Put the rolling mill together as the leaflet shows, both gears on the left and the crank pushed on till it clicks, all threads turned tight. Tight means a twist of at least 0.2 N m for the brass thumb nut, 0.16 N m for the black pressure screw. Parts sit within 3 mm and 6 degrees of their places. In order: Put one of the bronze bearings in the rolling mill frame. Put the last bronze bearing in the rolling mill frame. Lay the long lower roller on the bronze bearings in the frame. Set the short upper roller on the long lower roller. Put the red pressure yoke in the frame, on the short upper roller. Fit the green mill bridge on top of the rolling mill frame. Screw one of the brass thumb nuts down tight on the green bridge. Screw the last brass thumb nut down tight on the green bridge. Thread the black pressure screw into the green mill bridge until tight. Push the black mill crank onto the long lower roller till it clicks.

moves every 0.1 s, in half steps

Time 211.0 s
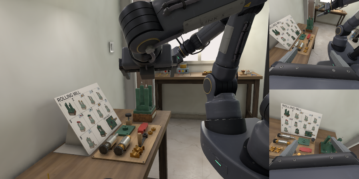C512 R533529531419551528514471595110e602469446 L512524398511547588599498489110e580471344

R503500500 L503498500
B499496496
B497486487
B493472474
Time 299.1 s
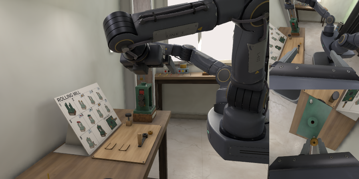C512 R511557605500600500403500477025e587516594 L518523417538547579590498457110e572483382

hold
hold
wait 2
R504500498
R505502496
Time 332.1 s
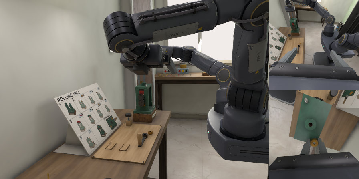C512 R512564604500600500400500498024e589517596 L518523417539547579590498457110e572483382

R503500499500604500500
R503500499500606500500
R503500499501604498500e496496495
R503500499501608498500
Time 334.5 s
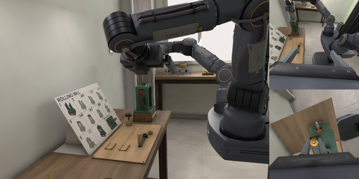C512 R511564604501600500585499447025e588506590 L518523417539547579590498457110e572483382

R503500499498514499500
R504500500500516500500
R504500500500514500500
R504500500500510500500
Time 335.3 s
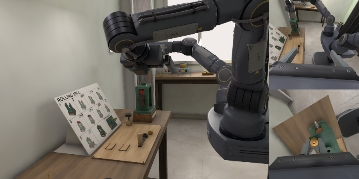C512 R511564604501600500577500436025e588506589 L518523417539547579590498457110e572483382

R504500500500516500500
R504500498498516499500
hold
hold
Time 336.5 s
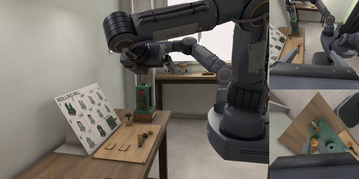C512 R511564604500600500556500417024e588505589 L518523417539547579590498457110e572483382

hold
R503498499500500500500
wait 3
R503498499500500500510
R503498499500500500509
hold
hold
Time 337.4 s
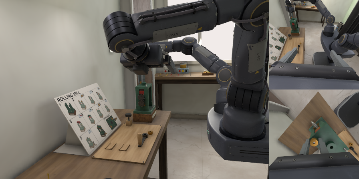C512 R511564604500600500556500417034e588505589 L518523417539547579590498457110e572483382

hold
R503486499500502500500
R504470498
R504450493500498500500
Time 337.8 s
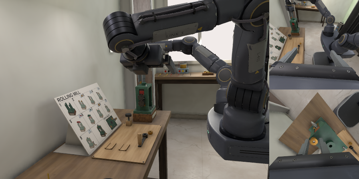C512 R512561604501600500555499417033e588504588 L518523417539547579590498457110e572483382

R504438486500494500505
R505450456500484500500
R507476421500472500500
R511500402500466500500
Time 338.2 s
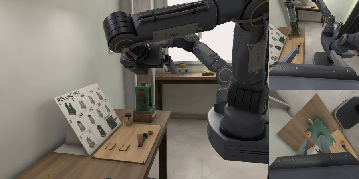C512 R512552594501600500565500424038e590499585 L518523417539547579590498457110e572483382

R512518400500466500500
R509530401498466499500
R509536406498466499500
R508540403500464500500
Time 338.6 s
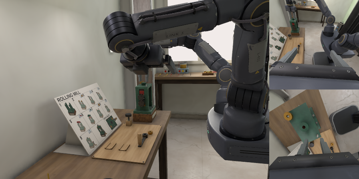C512 R514558573501600500582499443038e591495583 L518523417539547579590498457110e572483382

R509542406499464502500e485508498
R510546408497466501500e479514499
R511548411498466499500e473516495
R510550408500464500500e466516491
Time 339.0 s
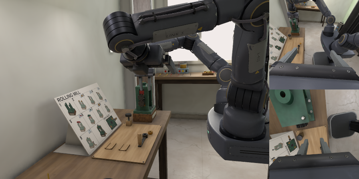C512 R516568553501600500594499466038e587497582 L518523417539547579590498457110e572483382

R508552412499464502500e462520489
R510556413499464502500e457524486
R509558417500466500500e454528484
R510562420500466500500
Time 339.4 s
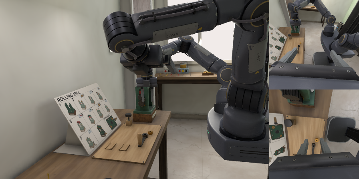C512 R517580534501600500600499492038e578502579 L518523417539547579590498457110e572483382

R508568423500466500500
R506570434499466502500
R507574444499468502500
R507560465500478500500
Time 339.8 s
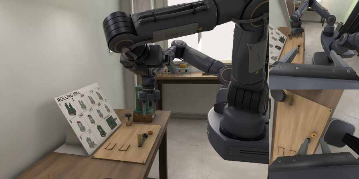C512 R519596519500600501598499518038e567510574 L518523417539547580590498457110e572483382

R503542483500490500500
R502522497
hold
hold
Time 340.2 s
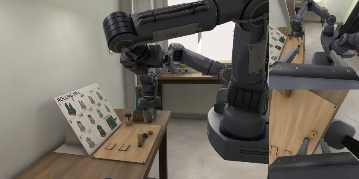C512 R519602517501600501598499522038e564513573 L518523417539547580590498457110e572483382

R502498501
hold
R502504501500498500500
R501518503497498501500e494520506
R498532503497498501500e491528507
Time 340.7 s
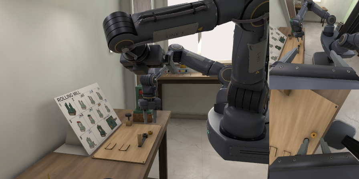C512 R518604517501600500597500523038e564515573 L518523417539547580590498457110e572483382

R500544504e488530505
R501548503499498502500
R501546503
R502540501
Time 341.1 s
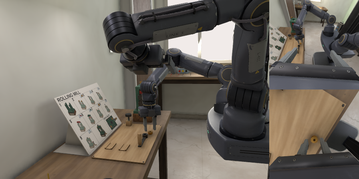C512 R518615517500600499597500524038e561521574 L518523417539547580590498457110e572483382

R502528501
R502516501
R502506501
hold
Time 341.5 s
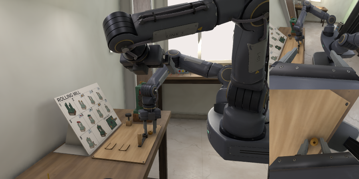C512 R518618517500600499597500524038e560523573 L518523417539547580590498457110e572483382

R502500501
hold
R502498501500500500484
R502498501
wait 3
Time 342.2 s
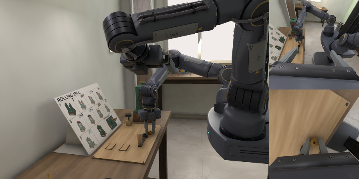C512 R518618517500600499597500524025e560523573 L518523417539547580590498457110e572483382

hold
R502498501500500500495
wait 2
R503476502
R502450504500494500500
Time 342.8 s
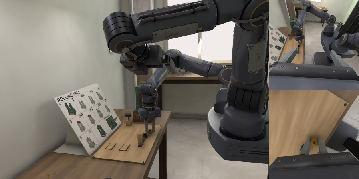C512 R518615518500600499597500525025e561522573 L518523417539547580590498457110e572483382

R502430508500482500500
R502422513500470500500
R503420523500464500500e532472521
R502422532500462500500
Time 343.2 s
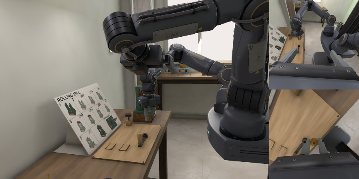C512 R518598521500600500589500546025e566514576 L518524417539547580590498457110e572483382

R502426540500462500500
R500428547500462500500
R502434552500464500500
R502438557500464500500
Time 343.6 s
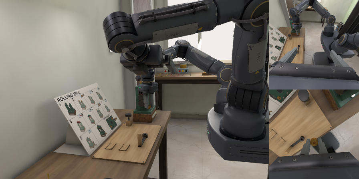C512 R518583531500600499573500569025e575509581 L518523417539547580590498457110e572483382

R501440561500462500500
R501446561502462501500
R502448564502462501500e535496523
R502450568500462500500
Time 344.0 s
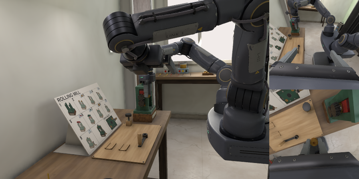C512 R518572545500600500551500586025e583506586 L518524417539547580590498457110e572483382

R502452571500462500500
R502454568500464500500
R502454568500464500500
R501456573500462500500
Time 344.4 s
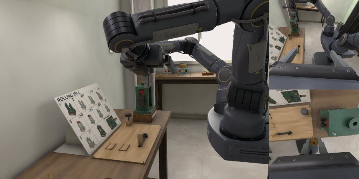C512 R518562560500600499525501597025e590505590 L518523417539547580590498457110e572483382

R502460575502462501500
R501468573502464501500
R502484557500474500500
R504502537500486500500e503514511
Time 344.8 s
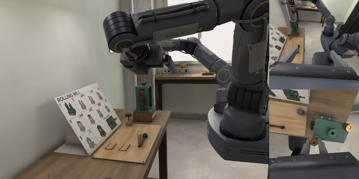C512 R518557574500600499503501600025e594505592 L518523417539547580590498457110e572483382

R502506520
hold
hold
hold
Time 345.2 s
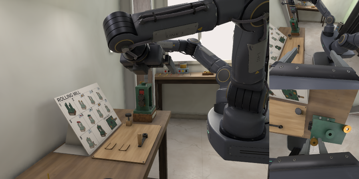C512 R518558575500600500502500600025e594507593 L518523417539547579590498457110e572483382

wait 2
R501500498
R498502499
R498506499
R500508500
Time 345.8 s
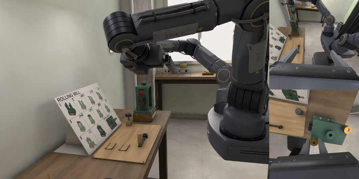C512 R517558575500600500502500600025e594507593 L518523417539547579590498457110e572483382

R503510499
R504510500
R502510501
R502510501
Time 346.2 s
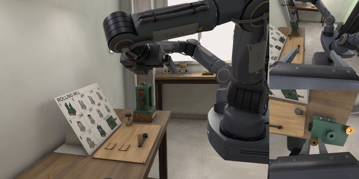C512 R517561575500600500502500600025e594508593 L518523417539547579590498457110e572483382

R503508499
R503504499
hold
hold
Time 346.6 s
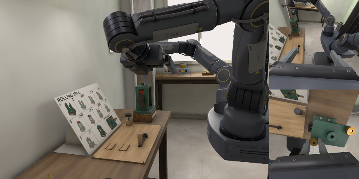C512 R517562575500600500502500600025e594508594 L518523417539547579590498457110e572483382

R503502499501540498500
R503502499501582498500
R503502499500598500500e501486491
R503502499500600500500
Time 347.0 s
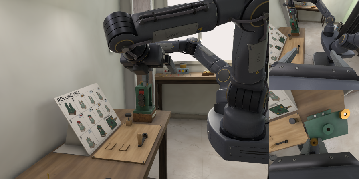C512 R517562575500600500555500584025e594505592 L518523417539547579590498457110e572483382

R501502498500600500500
R501502498500602500500
R501502498500600500500
R501502498500600500500e499486490
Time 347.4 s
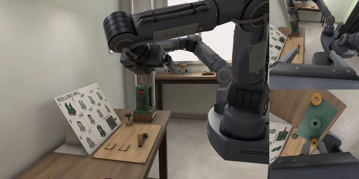C512 R518562575500600500597500525025e594501589 L518523417539547579590498457110e572484382

R501502498500602500500
R501502498498602499500
R501502498498602499500
R501502498500602500500
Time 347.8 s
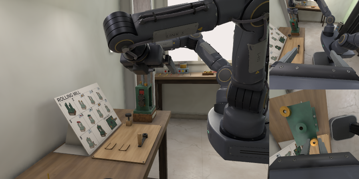C512 R518562575501600499588499452025e595497586 L518523417539547579590498457110e572483382

R499502497500600500500e500486488
R499502497500594500500
R499502497499560502500
hold
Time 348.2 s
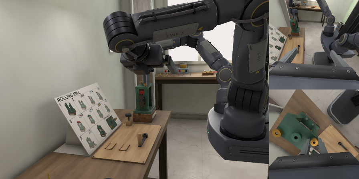C512 R518562575500600500551500414025e595494584 L518523417539547579590498457110e572483382

hold
hold
R502498501500500500500
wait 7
R502498501500500500510
R502498501500500500508
hold
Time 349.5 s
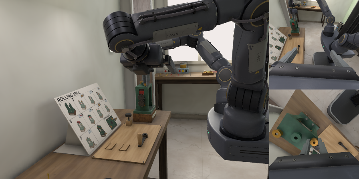C512 R518562575501600500551499414025e595494584 L518523417539547580590498457110e572483382

hold
hold
hold
R503500499499490502500
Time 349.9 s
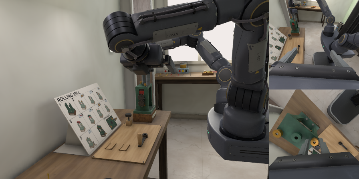C512 R518562575500600499552499414033e595494584 L518523417539547579590498457110e572483382

R501502498499454502500
R501502498500416500500
R500502500500398500500
R502500501500394500500
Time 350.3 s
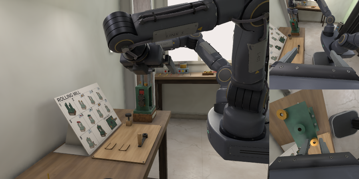C512 R517563575500600499591499459033e595496586 L518523417539547579590498457110e572483382

R503498499500394500500e499524518
R503498499500394500500
R502498501499396502500
R502500501499394502500
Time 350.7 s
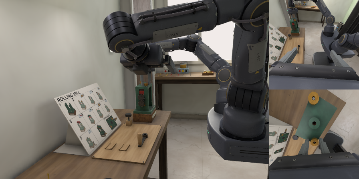C512 R517562575501600499593500536033e594501589 L518523417539547580590498457110e572483382

R503500499502394501500
R503498499502394501500e495524516
R502498501500396500500
R502500501500396500500
